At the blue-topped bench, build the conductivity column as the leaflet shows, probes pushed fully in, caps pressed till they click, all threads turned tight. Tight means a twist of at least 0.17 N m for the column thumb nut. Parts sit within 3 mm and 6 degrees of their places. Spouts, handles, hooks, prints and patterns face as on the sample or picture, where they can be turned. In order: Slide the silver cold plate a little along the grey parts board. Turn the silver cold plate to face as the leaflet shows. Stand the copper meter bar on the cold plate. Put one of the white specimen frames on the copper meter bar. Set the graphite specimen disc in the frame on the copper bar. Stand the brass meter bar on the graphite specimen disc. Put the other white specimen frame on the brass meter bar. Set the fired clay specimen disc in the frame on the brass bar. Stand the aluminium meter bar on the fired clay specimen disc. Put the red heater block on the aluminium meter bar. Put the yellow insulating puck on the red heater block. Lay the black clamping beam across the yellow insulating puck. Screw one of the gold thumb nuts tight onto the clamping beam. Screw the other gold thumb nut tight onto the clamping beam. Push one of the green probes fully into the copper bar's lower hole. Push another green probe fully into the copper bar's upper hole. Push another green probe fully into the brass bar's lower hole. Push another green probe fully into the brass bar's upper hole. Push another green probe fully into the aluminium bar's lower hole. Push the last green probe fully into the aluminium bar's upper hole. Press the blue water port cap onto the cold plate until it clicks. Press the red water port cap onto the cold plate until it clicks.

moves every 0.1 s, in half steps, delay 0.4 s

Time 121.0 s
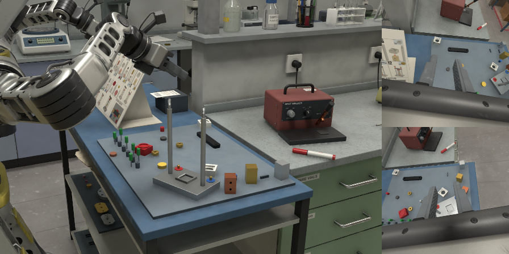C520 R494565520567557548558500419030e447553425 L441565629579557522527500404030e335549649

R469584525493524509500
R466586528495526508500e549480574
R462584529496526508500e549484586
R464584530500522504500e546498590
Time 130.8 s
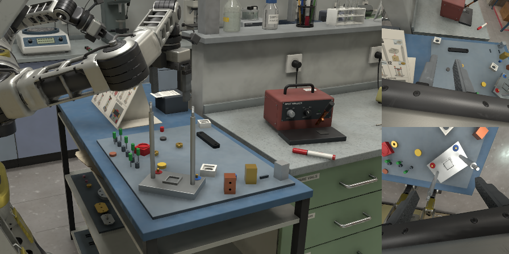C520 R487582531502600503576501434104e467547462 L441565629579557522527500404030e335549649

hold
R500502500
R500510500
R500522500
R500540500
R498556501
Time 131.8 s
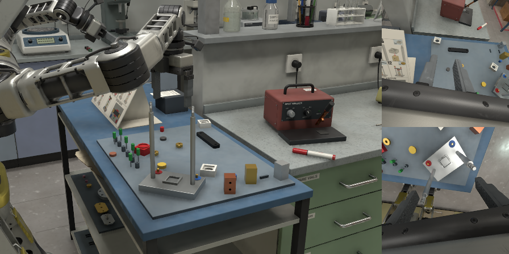C520 R487587529500600500574500433104e468548462 L441565629579557522527500404030e335549649

R500528500500478500500
R500512500500468500500
R499502498500462500500
R498502501501456502500
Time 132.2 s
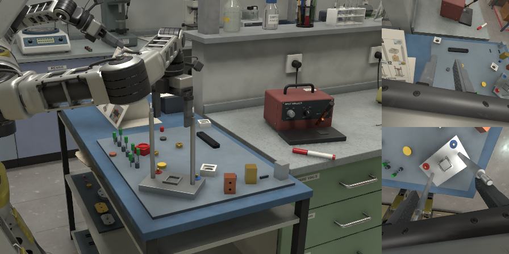C520 R487601529500600500575500434104e469554461 L441565629579558522527500404030e335549649

R496502501500452500500e499498498
R494502502500448500500
R496502500498446501500
R496502500498444501500
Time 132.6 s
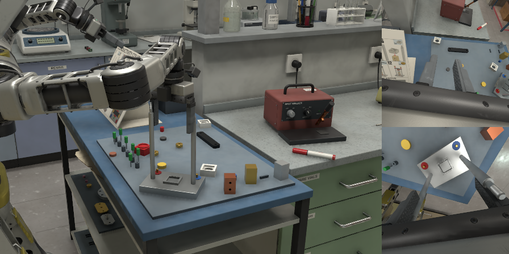C520 R488604529500600500586500449104e469557460 L441565629579557522527500404030e335549649

R496502501500444500500
R496502500501442502500
R496502500499442503500
R494500502498442501500
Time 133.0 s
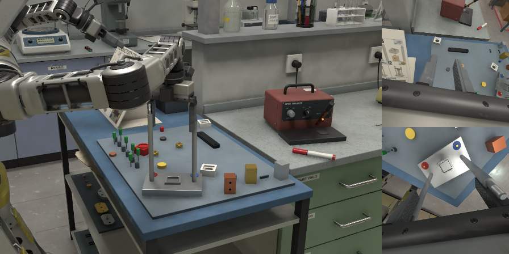C520 R487604529500600500596500471104e469556460 L441565629579557522527500404030e335549649

R494500502500444500500
R496502500500442500500
R496502500498442501500
R496502500498444501500
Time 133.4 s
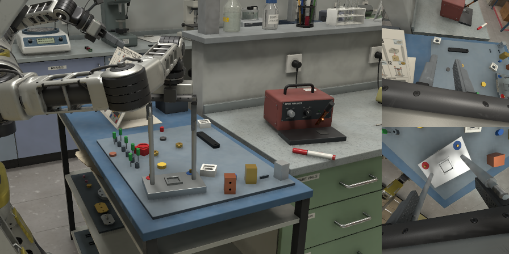C520 R487605529500600500600500500104e469557460 L441565629579557522527500404030e335549649

R496502500498442501500
R496502500498442501500e499498498
R496502501500442500500
R496502501498440501500
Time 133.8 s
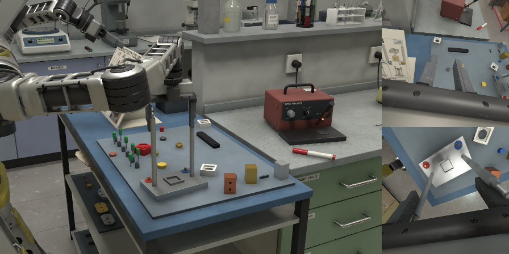C520 R487604529500600500596500529104e469558459 L441565629579557522527500404030e335549649

R496502501498442501500
R494502502498442501500
R493502505500446500500
R499500503500452500500
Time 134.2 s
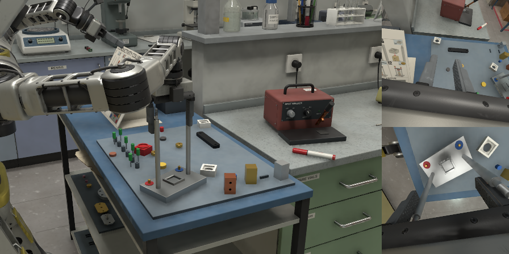C520 R487604529500600500584500554104e469558459 L441565629579557522527500404030e335548649

R504498499500456500500
R504500500500458500500
R503500501500460500500
R503500501500462500500
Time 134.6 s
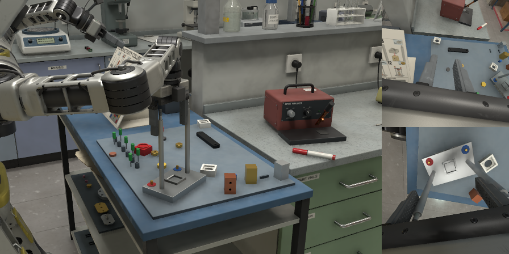C520 R485605529500600500560500580104e469559459 L441565629579557522527500404030e335548649

R503500501500472500500
R503500501500484500500
R500498500500492500500
R500498500
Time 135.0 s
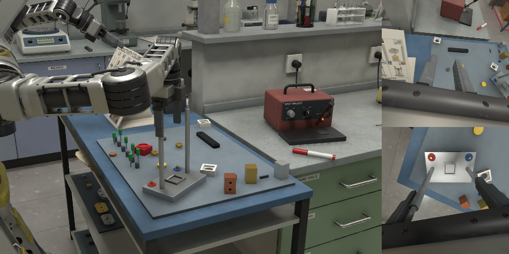C520 R485605528500600500533500594104e469559459 L441565629579557522527500404030e335548649

hold
hold
R499494498
R499488498
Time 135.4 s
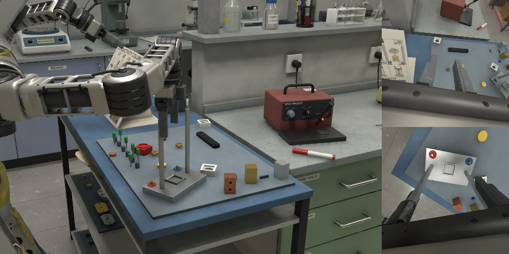C520 R486605529500600500519500598104e469560459 L441565629579557522527500404030e335548649

R500472496e497484499
R500458496e496474501
R499442498
R500434500
R500436500500506500500
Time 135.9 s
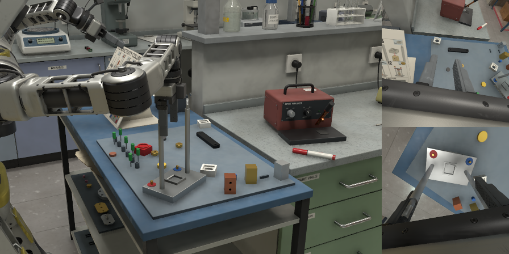C520 R485603528500600500519500598104e469559459 L441565629579557522527500404030e335548649

R500446500500512500500e494466507
R500462500500520500500e491462505
R503476501500526500500
R503490501500532500500
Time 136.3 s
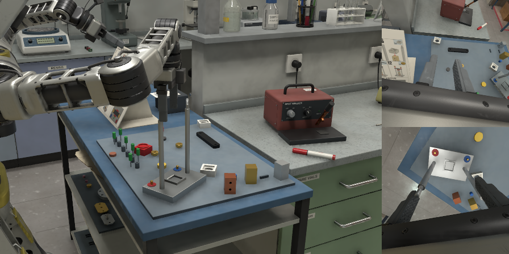C520 R485592528500600500519500598104e468553460 L441565629579557522527500404030e335549649

R503496503500534500500
R503500503500536500500
R505500502500536500500
R506502504500536500500
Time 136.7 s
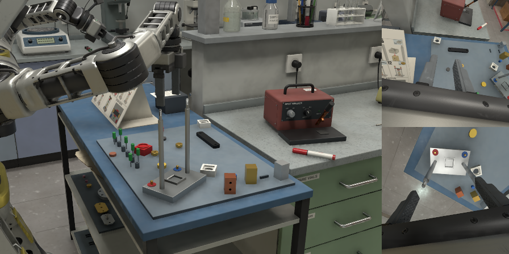C520 R486583528500600500532500595104e467547461 L441565629579557522527500404030e335549649

R508502504500536500500
R508500505500534500500
R508500505500534500500
R508500505500532500500
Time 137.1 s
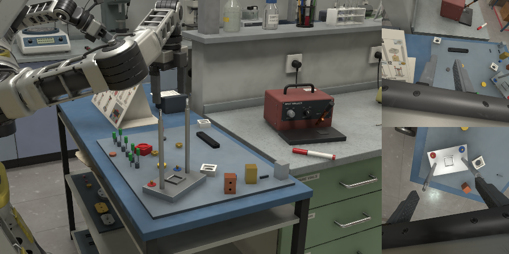C520 R486582528500600500556500583104e467546462 L441565629579557522527500404030e335549649

R508500505500528500500
R506500504500518500500
R505500502500510500500
R503500501500506500500
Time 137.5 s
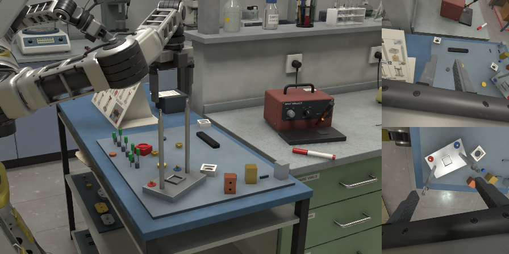C520 R488583530500600500576500566104e467546463 L441565629579557522527500404030e335549649

R500500500
hold
hold
R500510500e499496496
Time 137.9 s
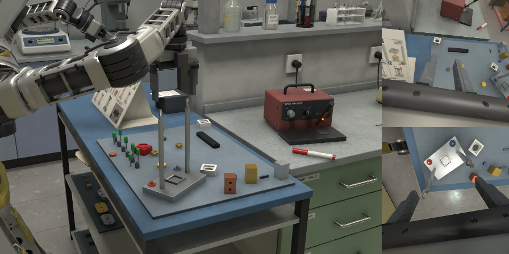C520 R489583530500600500585500553104e467545464 L441565629579557522527500404030e335549649

R500522500
R499540498500498500500
R499556498
R499564498
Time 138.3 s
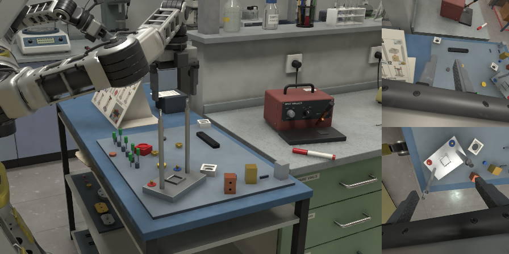C520 R489583530500600500585500552104e467545464 L441565629579557522527500404030e335549649

R500566500
R499558503502494499500
R500546500502488499500
R499528498500478500500
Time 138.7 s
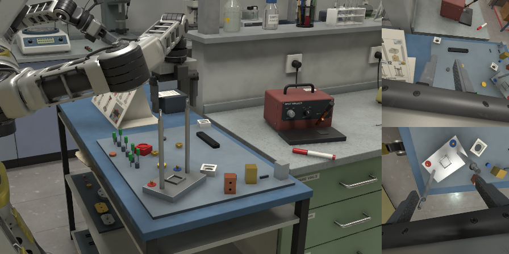C520 R489592530500600500585500553104e468548463 L441565629579558522527500404030e335548649

R498512501500468500500
R498504501500464500500
R498504501500456500500
R496502501500450500500
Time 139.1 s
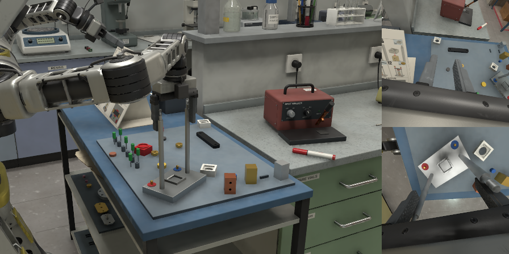C520 R489604530500600500581500558104e469553461 L441565629579558522527500404030e335548649

R494502502500448500500
R492502501500448500500
R492502501500450500500
R496502501500456500500e499498498
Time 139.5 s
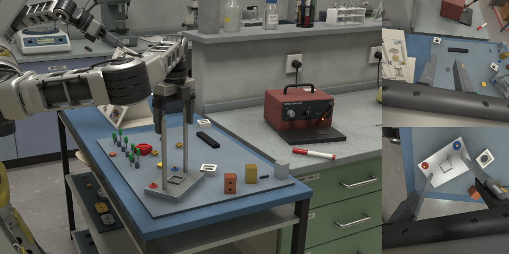C520 R489604530500600500568500574104e469555461 L441565629579557522527500404030e335548649

R496500501500466500500
hold
hold
hold
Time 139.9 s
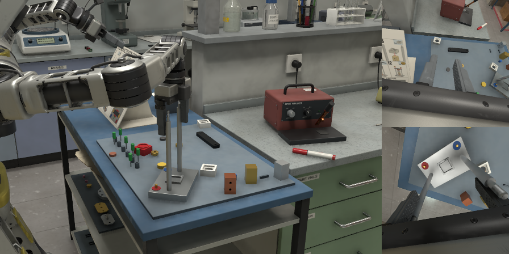C520 R488605530500600500547500588104e469556461 L441565629579557522527500404030e335548649

R498500501500492500500
R498500501500496500500
R498494501500504500500
R498484501500512500500
R500466500500514500500
R500450500500512500500
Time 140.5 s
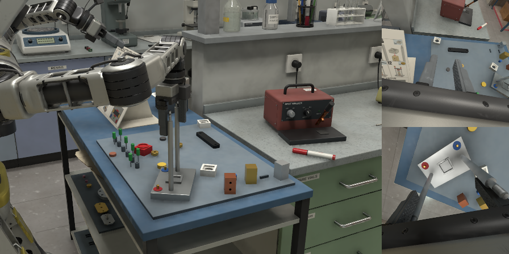C520 R488605530500600501540499592104e469555461 L441565629579558522527500404030e335548649

R501436502500508500500
R505428502500506500500
R510436503501508504500
R516452503502514506500
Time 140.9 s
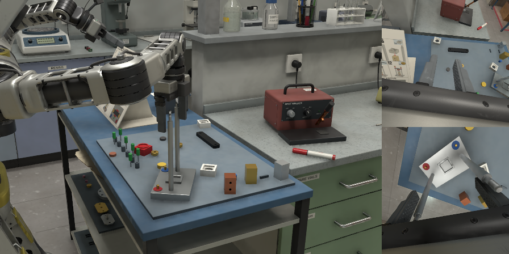C520 R488601530500600500547499589104e469554461 L441565629579557522527500404030e335548649

R524474506505524507500
R530494506507530508500
R533512507509534512500e503506507
R534524505511534511460e502510499
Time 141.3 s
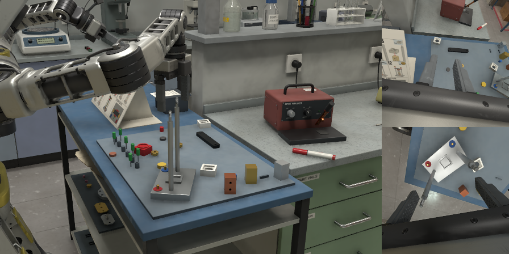C520 R489587531499600501552500586104e468548463 L441565629579557522527500404030e335548649

R534536500512534510460
R537546495512534510460
R537556490514534510482
R538562488516534509500
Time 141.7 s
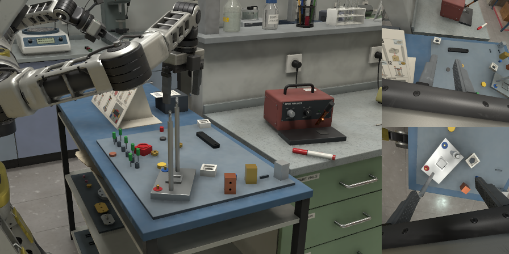C520 R495585532493600506568500573104e468548466 L441565629579557522527500404030e335548649

R542566482515532507500
R545570477515532507500
R547574476517534506500
R548576476518534504500
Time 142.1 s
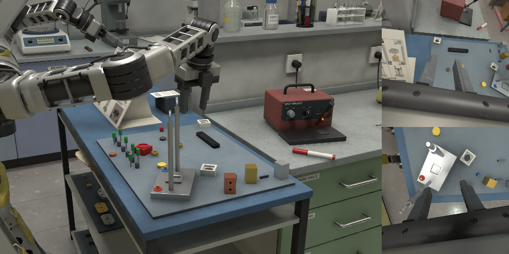C520 R502594531488598518585500553053e469553463 L441565629579557522527500404030e335549649

R551576477518532504500
R554574478518530504500
R549566482518528502500
R542556486517524500500
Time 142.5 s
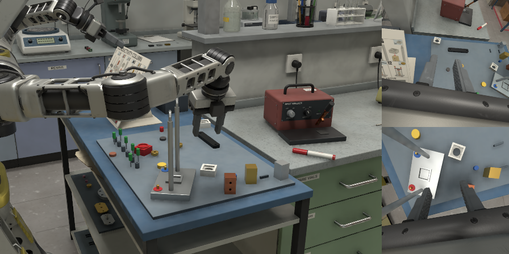C520 R512609527489594533595500531053e469562457 L441565629579557522527500404030e335549649

R531540491513518500500
R520524497508510499500
R509510501504504499500
hold
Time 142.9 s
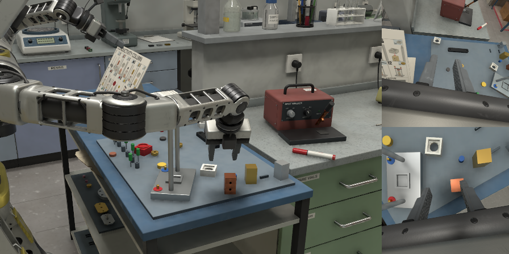C520 R523625522495588547600501509053e468572454 L441565629579558522527500404030e335549649

hold
R499500498
R500502500
R499508503
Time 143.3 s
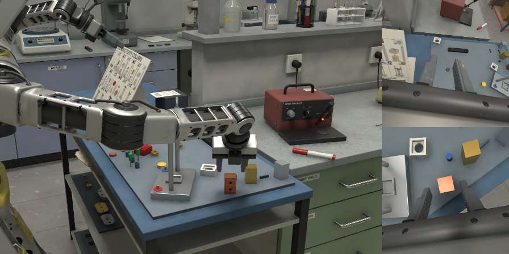C520 R528631521500585553600500500053e467576453 L441565629579557522527500404030e335549649

R498518507
R500532511
R500540513
R500538513
R499530509
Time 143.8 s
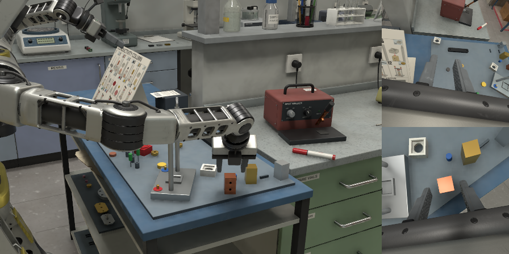C520 R528631521500585553600500500053e467576453 L441565629579557522527500404030e335549649

R498518507
R500512504
hold
hold
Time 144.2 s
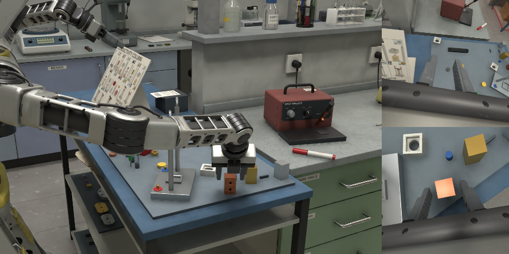C520 R528639524500585553600500500053e468579456 L441565629579558522527500404030e335549649

R500498500500498500472
hold
R500500500500500500500
hold
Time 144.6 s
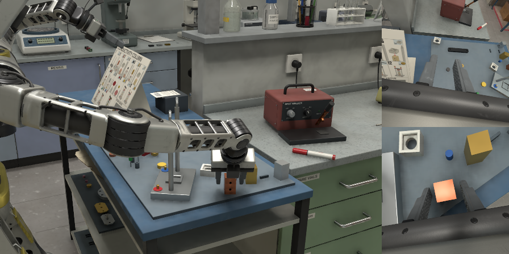C520 R527642525500585553600500500053e468581457 L441565629579557522527500404030e335549649

hold
R500500500500500500492
hold
hold
R500494500
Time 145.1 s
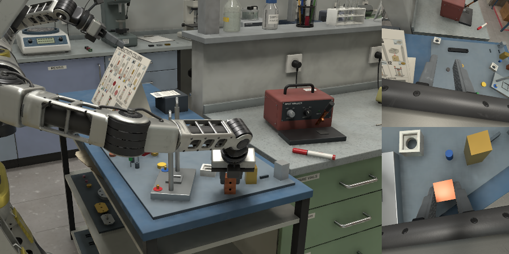C520 R528642525500585553600500500031e468581458 L441565629579557522527500404030e335549649

R500486500e501486497
R496466501500504500500
R492446501500510500500
R485424499500516500500
R478410498502524499500
R470402500502530499500
R465404504500534500500
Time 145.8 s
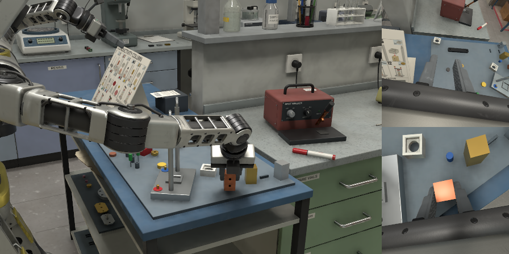C520 R527638525501585553600500498031e468578457 L441565629579558522527500404030e335548649

R462410508500538500500
R462420508501538502500
R461430510503538501500
R462440512500538500500
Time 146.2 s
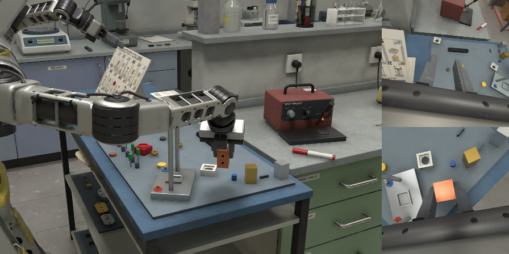C520 R522619525511585552598500479031e465570447 L441565629579558522527500404030e335548649

R460450513500538500500e495472498
R458458514501538502500e496470501
R456470514501538502500
R456480514500538500500
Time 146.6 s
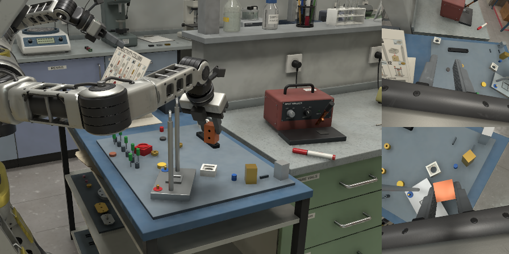C520 R513603527525585547588500453031e462562441 L441565629579558522527500404030e335548649

R456492514500538500500
R456500512501538502500
R455512510501538502500
R456522508500538500500
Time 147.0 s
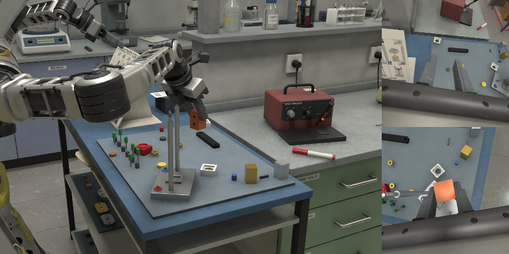C520 R504595529537585537572500430031e461556441 L441565629579558522527500404030e335549649

R457534505500538500500
R459544505500538500500
R460554502500538500500e519504544
R464564501500538500500e519510546
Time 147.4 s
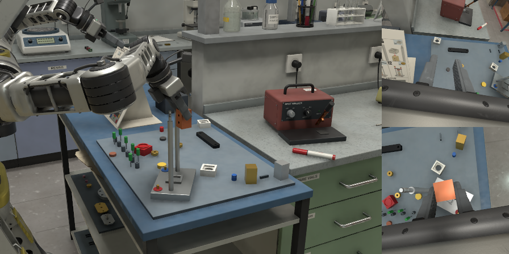C520 R495597532546585526550500413031e463554445 L441565629579558522527500404030e335549649

R467572497502540499500e519518551
R471578496502538499500
R477574496500534500500
R483566496500530500500
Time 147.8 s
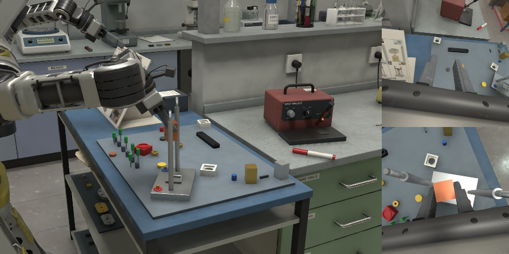C520 R486607533551585512523499403031e466554454 L441565629579558522527500404030e335549649

R489548498500520500500
R493530498500512500500
R497512499500506500500
hold
